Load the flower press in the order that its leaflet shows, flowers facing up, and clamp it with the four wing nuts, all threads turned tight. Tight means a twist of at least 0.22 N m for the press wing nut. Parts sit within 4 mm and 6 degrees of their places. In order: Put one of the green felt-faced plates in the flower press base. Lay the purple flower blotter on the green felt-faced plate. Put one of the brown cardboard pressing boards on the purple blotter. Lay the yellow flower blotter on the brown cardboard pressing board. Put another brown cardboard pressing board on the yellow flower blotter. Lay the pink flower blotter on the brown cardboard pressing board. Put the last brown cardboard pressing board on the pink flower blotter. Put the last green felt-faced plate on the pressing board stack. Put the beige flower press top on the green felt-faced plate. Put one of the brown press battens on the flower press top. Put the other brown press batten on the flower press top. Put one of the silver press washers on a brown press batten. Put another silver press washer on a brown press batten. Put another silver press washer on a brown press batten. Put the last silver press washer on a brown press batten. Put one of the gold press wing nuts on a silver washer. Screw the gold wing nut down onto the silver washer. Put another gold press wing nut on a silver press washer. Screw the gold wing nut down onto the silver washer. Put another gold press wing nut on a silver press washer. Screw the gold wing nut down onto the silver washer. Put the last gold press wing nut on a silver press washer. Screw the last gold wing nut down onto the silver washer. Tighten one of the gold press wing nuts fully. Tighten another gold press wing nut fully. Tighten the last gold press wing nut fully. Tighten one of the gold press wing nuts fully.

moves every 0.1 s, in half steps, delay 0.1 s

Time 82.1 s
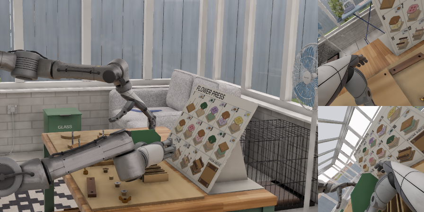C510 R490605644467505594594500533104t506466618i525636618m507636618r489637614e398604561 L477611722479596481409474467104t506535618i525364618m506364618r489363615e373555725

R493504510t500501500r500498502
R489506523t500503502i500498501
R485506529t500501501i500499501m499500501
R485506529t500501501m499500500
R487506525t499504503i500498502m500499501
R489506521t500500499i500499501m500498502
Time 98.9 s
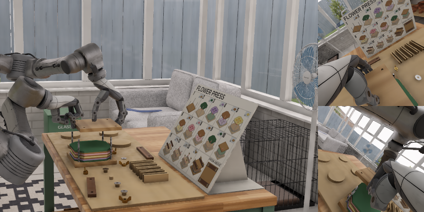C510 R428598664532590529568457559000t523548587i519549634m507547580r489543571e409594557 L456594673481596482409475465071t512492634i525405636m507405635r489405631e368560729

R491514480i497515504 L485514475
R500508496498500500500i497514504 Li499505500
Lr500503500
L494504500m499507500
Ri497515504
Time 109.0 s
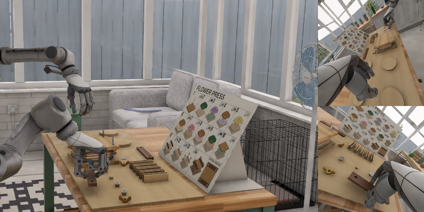C510 R454616601504600501598496517010t516530622i518566624m507547578r489543569e402585517 L422600740500600500423500563034t514474634i525425635m506424635r489424631e315552765

R505466590498492500500t501509498m500500497r500500497
R505470600498490500500t500509498i501492497m500500497r500500497
R503462600500490500500t500508498m500500497r500500497
R501454596502492498500t500508498m500500497r500501497
R503452596502492498500e531474553
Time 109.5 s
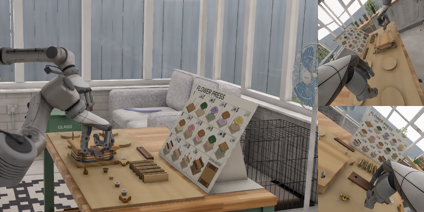C510 R456605627504600501597496525010t516531622i518566624m507547573r489544564e414583541 L422600740500600500423500563034t514474634i525425635m506424635r489424631e315552765

R503460598500490500500t500508498m500500497r500501497e529472553
R503472602500490500500e521480555
R503484606502490500500t500508498m500500497r500501498e515484555
R503490606502490498500
R503496604502490498500t500508498m500501498r500502499
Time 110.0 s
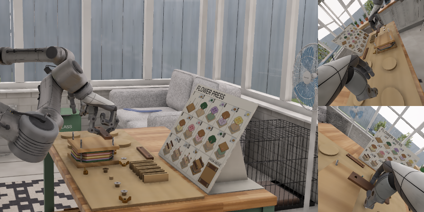C510 R458598654504600501594496534010t516531622i518566624m507547569r489545561e420576566 L422600740500600500423500563034t514474634i525425635m506424635r489424631e315552765

R505502604502490498500
R504514584502492498500
R501530552
R499528524
R498516508
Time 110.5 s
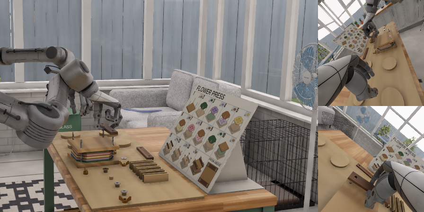C510 R459602672505600501592495539010t516531622i518566624m507548568r489547560e419575581 L422600741500600500423500563034t514474634i525425635m506424635r489424631e315552765

R498506502502498500500
hold
hold
R500502502500502500500
R500504500500504500500
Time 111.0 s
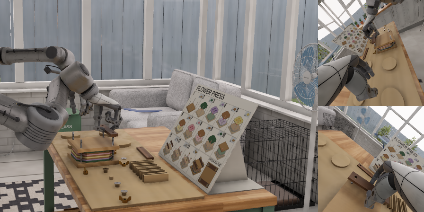C510 R459602672504600502592495539010t516531622i518566624m507548568r489547560e419576581 L422600740500600500423500563034t514474634i525425635m506424635r489424631e315552765

R500506500500504502500
R500510500
R498514502e504504466
R498520502
R498524502t500508498m500501500
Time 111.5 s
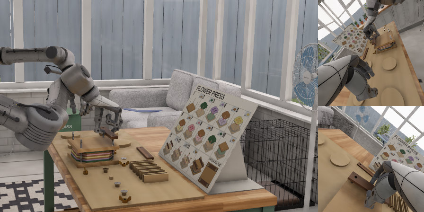C510 R459605672504600502593496538010t516531622i518566624m507548568r489547560e418576580 L422600740500600500423500563034t514474634i525425635m506424635r489424631e315552765

R498526502t500508498
R498524502t500508498
R498518502t500508497
R498512502t500508497
Rt500508498
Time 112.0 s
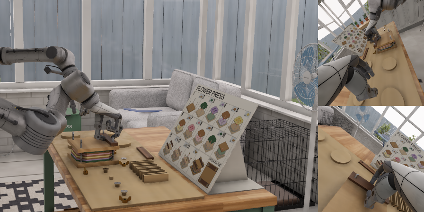C510 R459610672503600502593496538010t516531622i518566624m507549568r489547560e417579580 L422600740500600500423500563034t514474634i525425635m506424635r489424631e315552765

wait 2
Rt500506499i501495498
Rt500502500i500498500
Rt500499500i500501500
hold
Rt500499499i500501499
Rt500499500
Rt499497500i499503500
Rt499493500i499509500m500499504r500498503
Rt499490500i499509500m500499506r500497507
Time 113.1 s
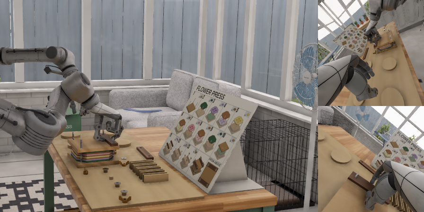C510 R459610672504600502593496538015t516528622i518570624m507549568r489547561e417579580 L422600740500600500423500563034t514474634i525425635m506424635r489424631e315552765

Rt498491500m500500506r500497507
Rt499493500m500500506r500499506
Rt499496501m500499506r500500504
Rm500499505r500500503
Rt500499501
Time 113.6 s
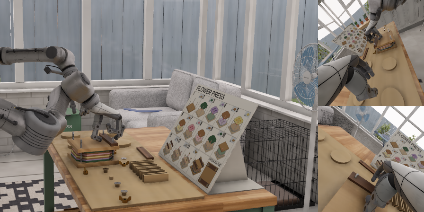C510 R459610672503600502593496538028t514518622i517577624m507547578r489544570e417579580 L422600740500600500423500563034t514474634i525425635m506424635r489424631e315552765

R496496502t500500501
R496474502t500501501
R504450504t500502500
R525442517500502500500t501504500
R548452530500504500500t501504499
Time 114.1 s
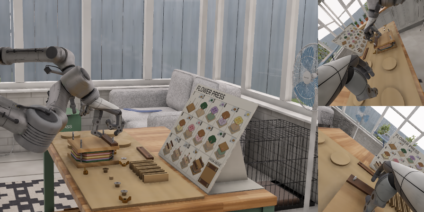C510 R460603673504600502593496537027t514519623i517578624m507547580r489543571e419574582 L422600740500600500423500563034t514474634i525425635m506424635r489424631e315552765

R572480544500506500500t501504500e515456523
R587510552500506500500
R589538550500506498500
R580558546500506498500
R568570539
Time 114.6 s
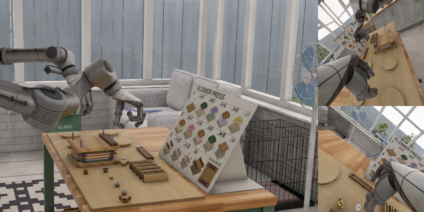C510 R481604684502600501594498533022t515524623i517578624m507547580r489543571e417564601 L422600740500600500423500563034t514474634i525425635m506424635r489424631e315552765

R554572531502504496500
R529566519
R508554508
R500534502
hold
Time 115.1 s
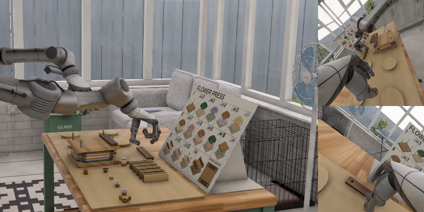C510 R491620689503600501595497531022t515524623i517578624m507547580r489543571e410564613 L422600740500600500423500563034t514474634i525425635m506424635r489424631e315552765

hold
hold
hold
hold
hold
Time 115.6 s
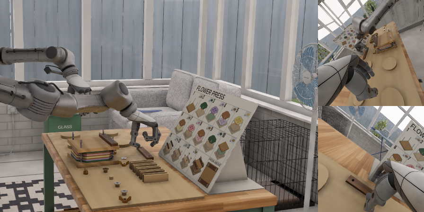C510 R491620689504600501595496531022t515524623i517578624m507547580r489543571e410564613 L422600740500600500423500563034t514474634i525425635m506424635r489424631e315552765

hold
R500518504
R500532504
R498530504
R498522502
R498518504500500500500
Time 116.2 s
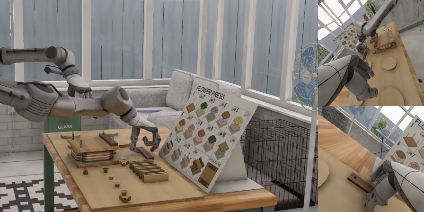C510 R491626689503600501595496531022t515524623i517578624m507547580r489543571e408566615 L422600740500600500423500563034t514474634i525425635m506424635r489424631e315552765

R500516502
R500510504
R500510504
hold
hold
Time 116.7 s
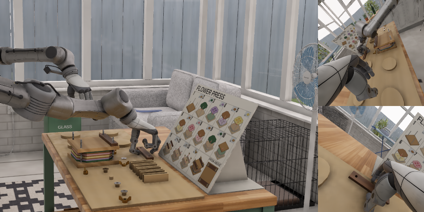C510 R491627689503600501595497531022t515524622i517577623m507547580r489543571e407565617 L422600740500600500423500563034t514474634i525425635m506424635r489424631e315552765

R500508504t500501501i500498500
R500506504t501504501i501495500
hold
Rt501505500i501495500
Rt501505500i500495500
Rt501505500i500495500
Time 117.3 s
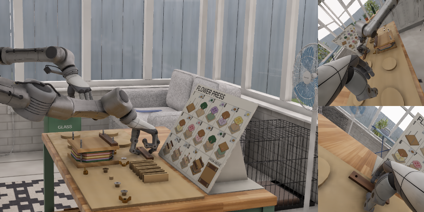C510 R491627689503600501595497531017t516526622i518571624m507547580r489543571e407566617 L422600740500600500423500563034t514474634i525425635m506424635r489424631e315552765

Rt501505500i500495500
Ri501495500
R500502502t501505500i501495500
R498494502t500500501i501495500
R498482502t500502500i500497499
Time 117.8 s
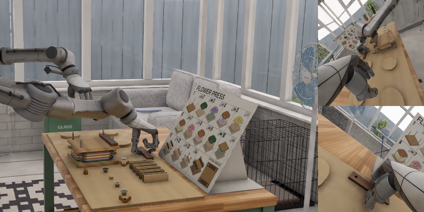C510 R491626689503600501595497530011t516530622i519567625m507547580r489543571e407566616 L422600740500600500423500563034t514474634i525425635m506424635r489424631e315552765

R498464502t500505498i500496497m500500498r500500498e536494458
R496446502t501509497i501494496m500500496r500500497e540488450
R486430497t501508498r500500497e545490436
R469422488t500508498i501493497m500500497r500500497
R445426475500498502500t500508498m500500497r500500497
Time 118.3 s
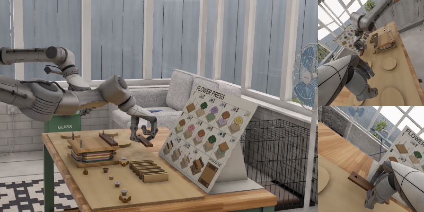C510 R488611688504600501595496530010t516531622i519566623m507547576r489543568e415563606 L422600740500600500423500563034t514474634i525425635m506424635r489424631e315552765

R424438464500496502500t500508498m500500497r500500497
R412452458498494500500t500508498m500500497r500501497
R406466457t500508498m500500497r500501497e519530407
R402480455498496502500e512532411
R400490455498494504500t500507498m500500497r500501497e504536416
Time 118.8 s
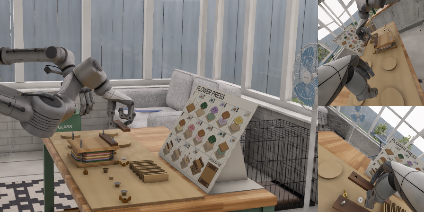C510 R465598676505600503594494534010t516531622i518566623m507547571r489544563e420571586 L422600740500600500423500563034t514474634i525425635m506424635r489424631e315552765

R398498453496494504500e498538422
R398502453496494502500e494540428
R398504455498494502500t500508499m500501498r500501499e491540430
R408508459e487536437
R434522471496498502500
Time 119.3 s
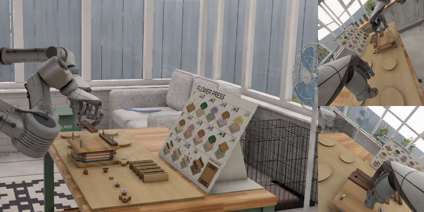C510 R439598664505600503592494539010t516531622i518566623m507548568r489546560e417581574 L422600740500600500423500563034t514474634i525425635m506424635r489424631e315552765

R459532486496498502500
R482524497
hold
hold
hold
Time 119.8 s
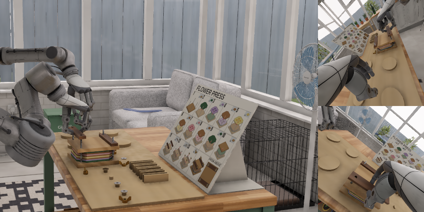C510 R434602661504600502592496539010t516531622i518566623m507548567r489546560e415584573 L422600740500600500423500563034t514474634i525425635m506424635r489424631e315552765

hold
R498504502498502504500
R500506502496504508500t501508497i501493498
R500510502
R500512502
R498516502
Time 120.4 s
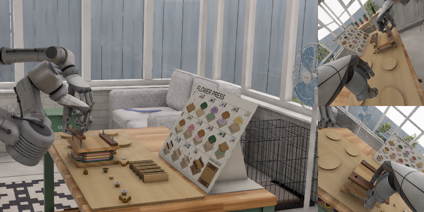C510 R434604661500600500593500538010t517531622i518567624m507548567r489546560e414585573 L422600740500600500423500563034t514474634i525425635m506424635r489424631e315552765

R498522502
R498526502
R498526502
R498522502
R498518502
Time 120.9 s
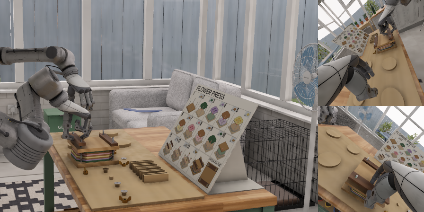C510 R434609661500600500593500538010t517531622i518567624m507548567r489546560e413587572 L422600740500600500423500563034t514474634i525425635m506424635r489424631e315552765

hold
Rt500507498
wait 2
Rt500504499i501496499
Rt500501500i500499500
Rt500499500i500501500
hold
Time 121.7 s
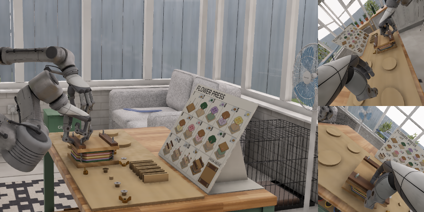C510 R434610661501600500593499538011t516530622i518567624m507548567r489546560e412588572 L422600740500600500423500563034t514474634i525425635m506424635r489424631e315552765

Rt500499500i500502500
hold
Rt499495499i499506500m500500501r500500501
Rt499492500i498512500m500499506r500498505
Rt499494500i498513500m500498508r500499506
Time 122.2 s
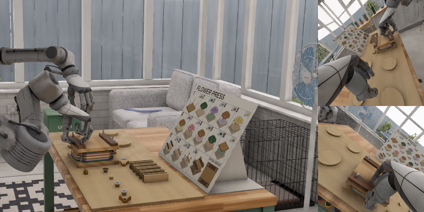C510 R434611661501600500593499538017t516526622i518570623m507548568r489546561e412588572 L422600740500600500423500563034t514474634i525425635m506424635r489424631e315552765

Rt500498500i499510500m500498508r500499506
Rt500502500m500500506r500499506
Rm500501505
R498488502i499500501r500499503
R498464502i500499501e517484473
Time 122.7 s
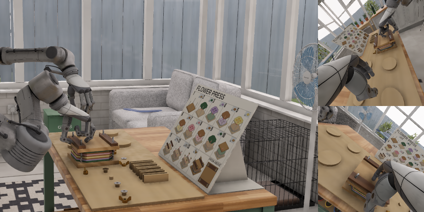C510 R434610661501600500593500538024t515524622i517582623m507547579r489544570e413588572 L422600740500600500423500563034t514474634i525425635m506424635r489424631e315552765

R502448504500496500500i500496500r500500501e523472473
R512444505500488500500i501496500
R523456511500476500500
R529480513500468500500i500498500
R535496512500464500500
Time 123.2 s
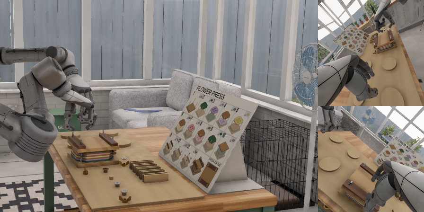C510 R438598663501600500587499549022t515524622i517578624m507547580r489544571e418579571 L422600740500600500423500563034t514474634i525425635m506424635r489424631e315552765

R537500514502462500500
R537500514502464500500
R535502514502464500500
R535502514502464500500
R537502514504462500500
